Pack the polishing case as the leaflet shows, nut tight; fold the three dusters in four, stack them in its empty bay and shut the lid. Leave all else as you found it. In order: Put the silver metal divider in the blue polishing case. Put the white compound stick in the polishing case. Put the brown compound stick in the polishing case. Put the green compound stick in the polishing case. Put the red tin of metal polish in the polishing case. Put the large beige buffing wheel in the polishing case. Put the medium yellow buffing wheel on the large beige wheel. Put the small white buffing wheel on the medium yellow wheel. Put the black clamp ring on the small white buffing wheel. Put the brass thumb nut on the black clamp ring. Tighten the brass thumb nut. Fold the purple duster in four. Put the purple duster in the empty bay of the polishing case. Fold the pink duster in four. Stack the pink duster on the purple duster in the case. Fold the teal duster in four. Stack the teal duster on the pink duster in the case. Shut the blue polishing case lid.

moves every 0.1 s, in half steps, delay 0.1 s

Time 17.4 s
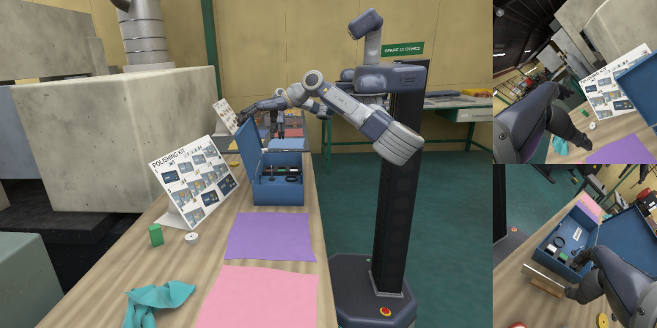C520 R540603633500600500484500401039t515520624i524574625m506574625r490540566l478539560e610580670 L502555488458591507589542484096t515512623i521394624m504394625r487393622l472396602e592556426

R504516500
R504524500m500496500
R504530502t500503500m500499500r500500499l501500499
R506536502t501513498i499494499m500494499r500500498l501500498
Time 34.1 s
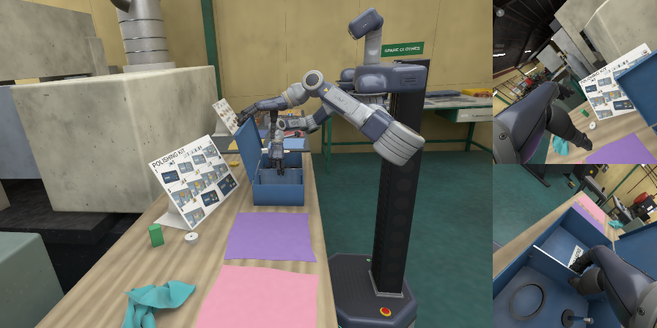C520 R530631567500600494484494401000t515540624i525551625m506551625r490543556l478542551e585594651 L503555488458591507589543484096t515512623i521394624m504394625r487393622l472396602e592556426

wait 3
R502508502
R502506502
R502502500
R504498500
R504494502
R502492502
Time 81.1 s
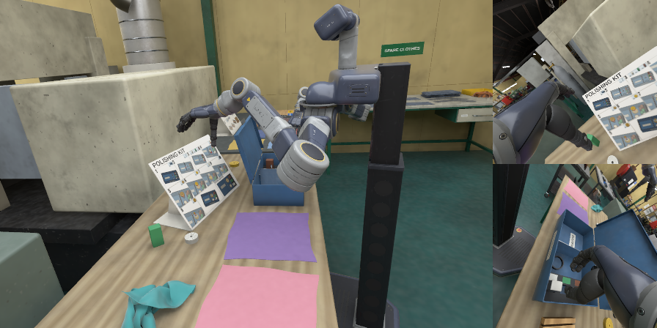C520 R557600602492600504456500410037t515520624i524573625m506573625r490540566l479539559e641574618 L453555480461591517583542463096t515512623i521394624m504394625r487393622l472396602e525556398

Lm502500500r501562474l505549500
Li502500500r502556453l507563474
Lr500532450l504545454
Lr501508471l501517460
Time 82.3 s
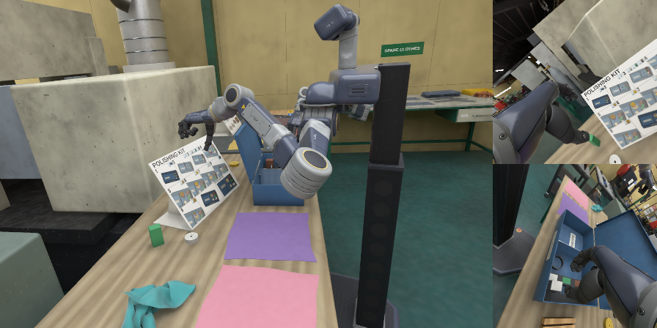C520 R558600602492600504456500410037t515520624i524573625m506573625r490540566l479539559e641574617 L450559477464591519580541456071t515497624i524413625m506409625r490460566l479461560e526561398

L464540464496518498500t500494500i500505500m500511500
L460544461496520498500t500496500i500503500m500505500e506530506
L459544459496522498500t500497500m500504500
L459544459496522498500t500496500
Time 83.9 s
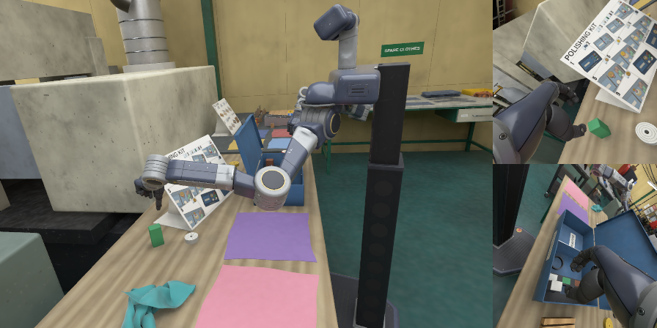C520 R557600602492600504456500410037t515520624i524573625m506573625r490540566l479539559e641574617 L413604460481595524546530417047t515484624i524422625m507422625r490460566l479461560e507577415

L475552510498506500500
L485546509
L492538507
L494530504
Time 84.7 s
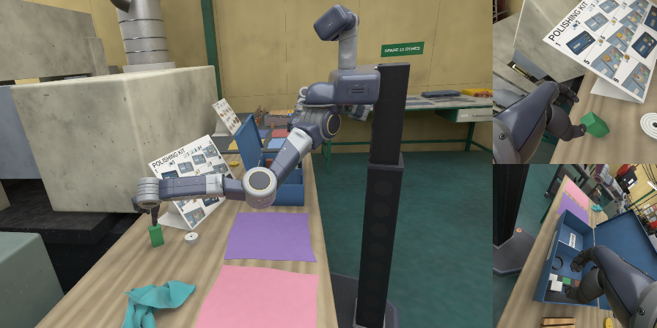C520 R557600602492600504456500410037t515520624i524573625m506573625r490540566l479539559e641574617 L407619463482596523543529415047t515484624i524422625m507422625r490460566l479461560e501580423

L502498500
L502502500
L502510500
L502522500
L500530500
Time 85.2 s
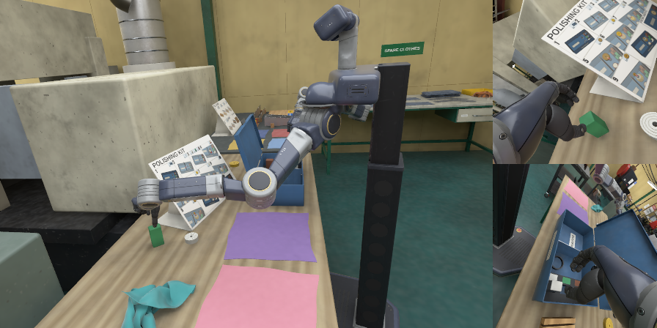C520 R557600602492600504456500410037t515520624i524573625m506573625r490540566l479539559e641574617 L407621463482596523543529415047t515484624i524422625m507422625r490460566l479461560e501581424

L500534500
L502534500
L502532500
L502526498500498502500
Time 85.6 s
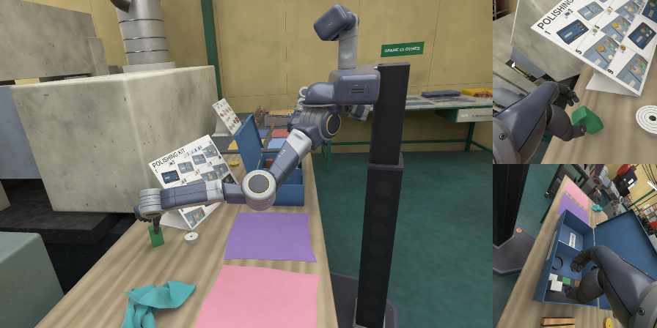C520 R557600602492600504456500410037t515520624i524573625m506573625r490540566l479539559e641574617 L407629463482596524543529415047t515484624i524422625m507422625r490460566l479461560e500583426

L502518500e500502502
hold
hold
hold
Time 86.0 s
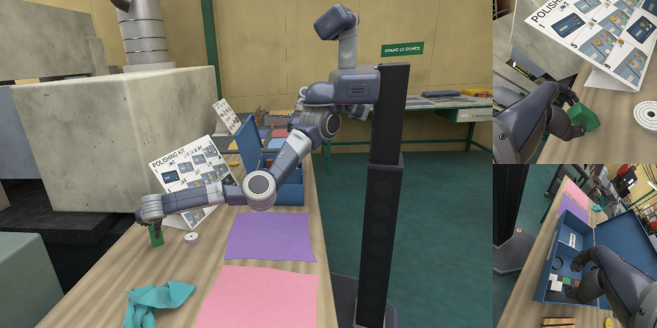C520 R557600602492600504456500410037t515520624i524573625m506573625r490540566l479539559e641574617 L406632463481595523544529415047t515484624i524422625m507422625r490460566l479461560e501584427

Lt500496500i500503500m500504500
Lt500495500i500505500m500505500
Lt500495500m500505500
Lt500496500i500505500m500505500
Lt500496500i500505500m500505500
Lt500496500i500505500m500505500
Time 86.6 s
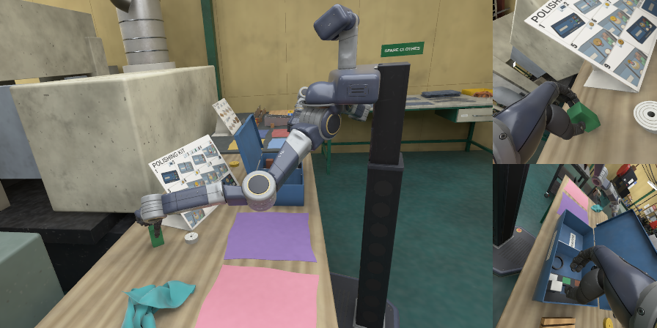C520 R557600602492600504456500410037t515520624i524573625m506573625r490540566l479539559e641574617 L406632463481595523544529415037t515479624i524427625m507428625r490460566l479461560e501584427

Lt500496500i500505500m500505500
Lt500501500i500505500m500505500
Li500505500m500501500
Lt500495499i500501500m499502499r500500499
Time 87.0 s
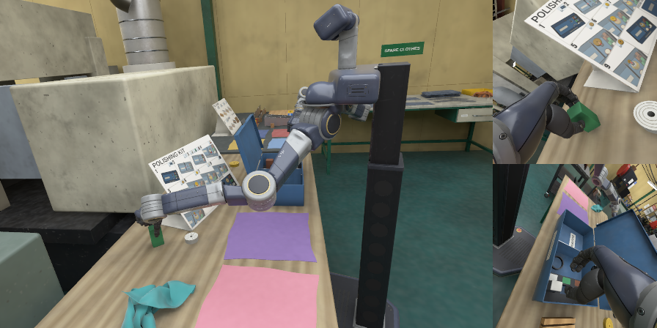C520 R557600602492600504456500410037t515520624i524573625m506573625r490540566l479539559e641574617 L406632463481595523544529415030t515477625i524433626m507433626r490460566l479461560e501584427

L502500498t501486497i499502499m499503498r500500497l500500498
Lt501480495i499505498m499507497l500500497
Li499508498m500509497r500500497
Li499509498r500500497l501500497
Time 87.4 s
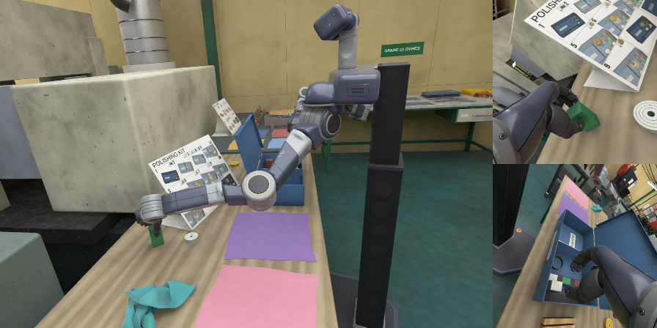C520 R557600602492600504456500410037t515520624i524573625m506573625r490540566l479539559e641574617 L406632463481595523544529415027t515475624i524433625m506433625r490460564l479461558e501584427

Lt501484496r500500497
Lr500500497l501499498
Lr500500497l500499498
L502496500
L502488500r500499497l500500498
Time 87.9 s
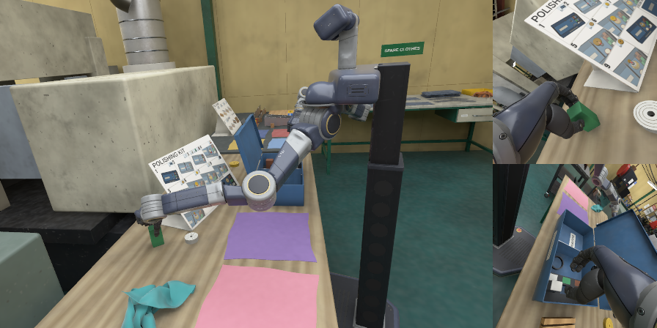C520 R557600602492600504456500410037t515520624i524573625m506573625r490540566l479539559e641574617 L406632463481595523544529415026t515475624i524434625m507434625r490460560l479460554e501584427

L502474500
L502460500t501483496l500499498
L504450500
L510446499502502500500r499499499
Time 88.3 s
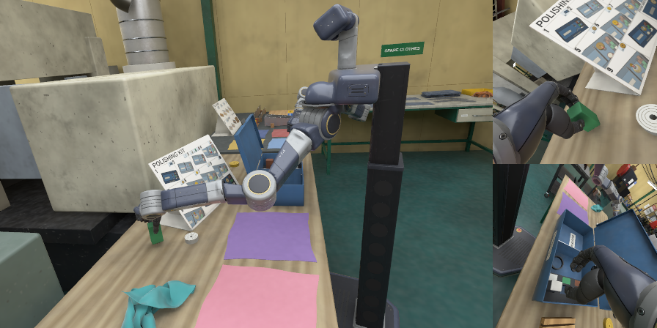C520 R557600602492600504456500410037t515520624i524573625m506573625r490540566l479539559e641574617 L406628463481595523544529415026t515475624i524434625m507434625r490459557l479460552e501583425

L518444501502504500500
L536448504500508500500r500499499l500499499e518490473
L556456506500512500500e530496466
L568462508500514500500
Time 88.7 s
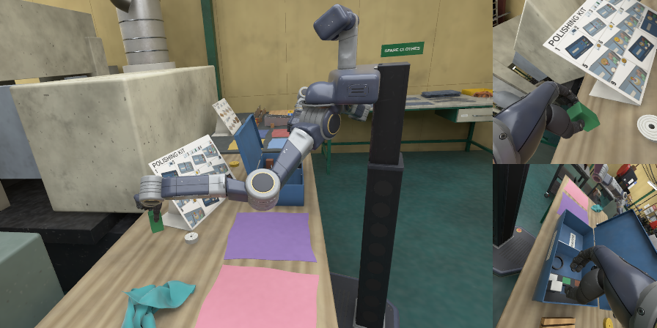C520 R557600602492600504456500410037t515520624i524573625m506573625r490540566l479539559e641574617 L410616464482595524541530414026t515475624i524434625m507434625r490459557l478459551e503581421

L573466511500516500500r499498499
L575468511500516498500
L575470511502516498500
L573468511502516500500e535504478
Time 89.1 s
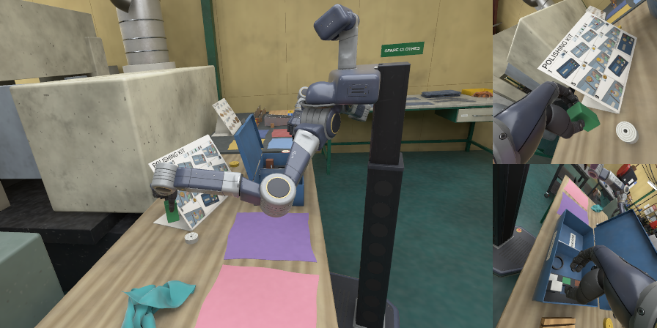C520 R558600602492600504456500410037t515520624i524573625m506573625r490540566l479539559e641574617 L426609466485595526531529410026t515475624i524434625m507434625r490457556l478458551e512583414

L573468511500516500500e533500478
L569470510500516498500e529502484
L565472510502514498500e525502488
L556474508500512498500
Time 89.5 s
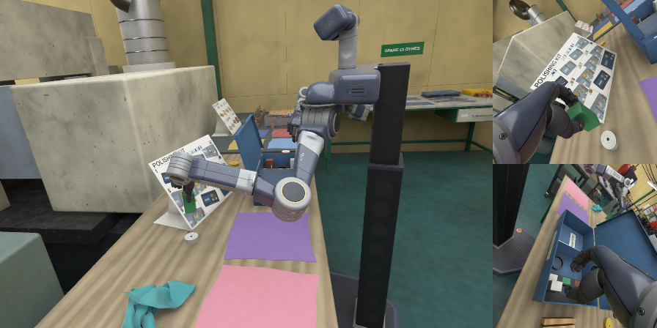C520 R558600602492600504456500410037t515520624i524573625m506573625r490540566l479539559e641574617 L441603468488595527521529407026t515475624i524434625m507434625r489457556l478458551e520584410

L548480505500510498500
L538482504502508500500
L530486504500508500500
L518492501
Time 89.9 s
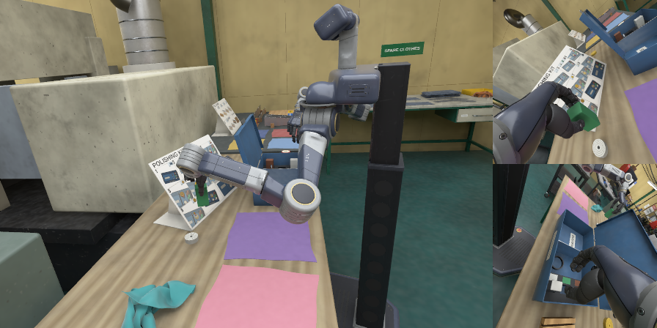C520 R557600602492600504456500410037t515520624i524573625m506573625r490540566l479539559e641574617 L452598470490595529514530406026t515475624i524434625m507434625r489457556l478458551e525585408

L508496501
hold
hold
hold
B498495503
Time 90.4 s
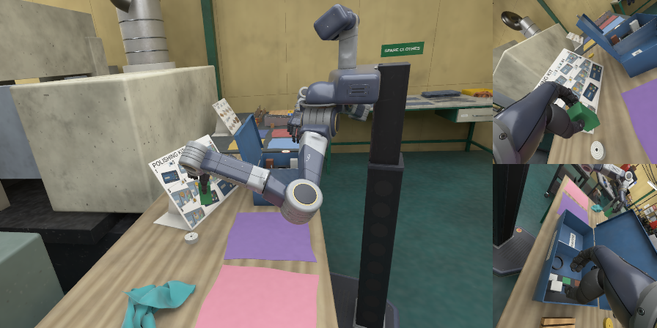C520 R557600602492600504456500410037t515520624i524573625m506573625r490540566l479539559e641574617 L454597470491595528512529405026t515475624i524434625m507434625r489457556l478458551e525585408

B495484510
B491472517
B487461524
B484452529
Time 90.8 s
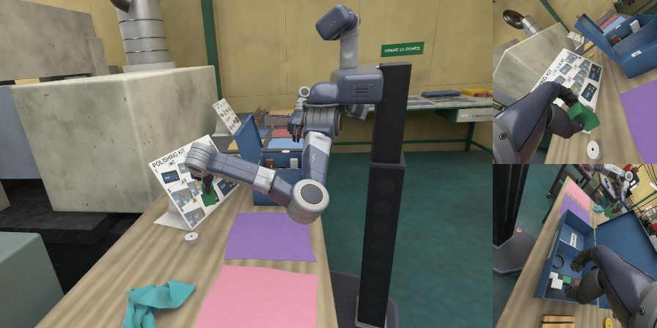C520 R558600605492600505459501409037t515520624i524573625m506573625r490540566l479539559e643574623 L459598470491595529515530406026t515475624i524434625m507434625r489457556l478458551e532585411

B483445533
B482442536
B481440537
B481441536
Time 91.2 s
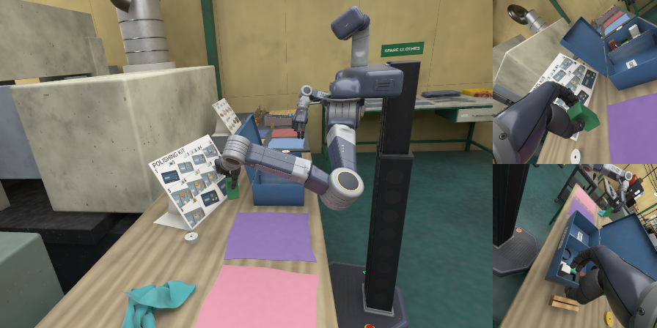C520 R566600621491600503468500405037t515520624i524573625m506573625r490540566l479539559e647574646 L480597477487595527524529407026t515475624i524434625m507434625r489457556l478458551e558585423

B482445534
B484451530
B487459525
B490469519
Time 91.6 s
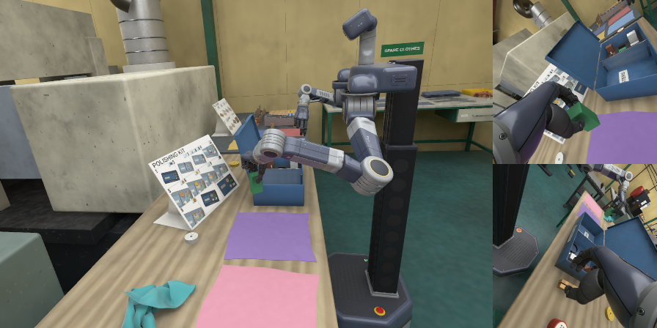C520 R571600637491600502478500402037t515520624i524573625m506573625r490540566l479539559e649574670 L501597485485595526533529410026t515475624i524434625m507434625r489457556l478458551e584585440

B494480513
hold
hold
hold
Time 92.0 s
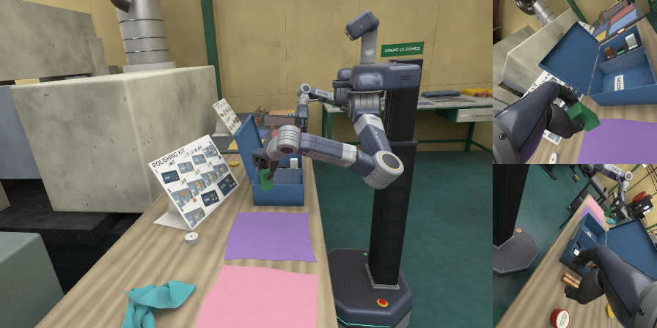C520 R573600644491600502482500402037t515520624i524573625m506573625r490540566l479539559e649574680 L508597488484595525537529412026t515475624i524434625m507434625r489457556l478458551e593585447

R502498498
hold
hold
hold
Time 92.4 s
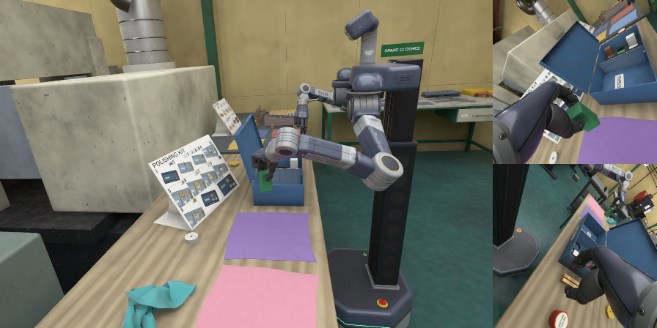C520 R572600642491600502482500402037t515520624i524573625m506573625r490540566l479539559e649574679 L508597487484595525537529412026t515475624i524434625m507434625r489457556l478458551e593585446

hold
hold
hold
L507498510500504500500
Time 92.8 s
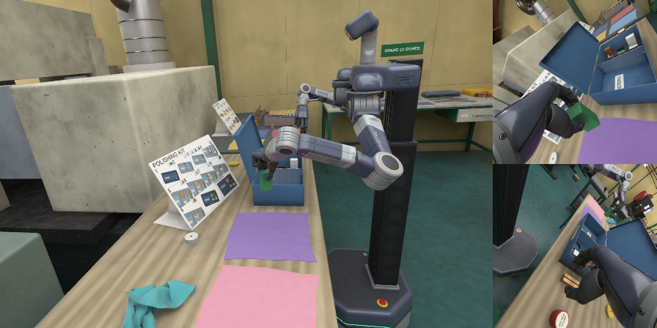C520 R572600643491600502482500402037t515520624i524573625m506573625r490540566l479539559e649574679 L508597488484595525537529412026t515475624i524434625m507434625r489457556l478458551e593585446

L512498525500508500500
L514500537498510500500
L515502543498514500500
L521502551498518500500
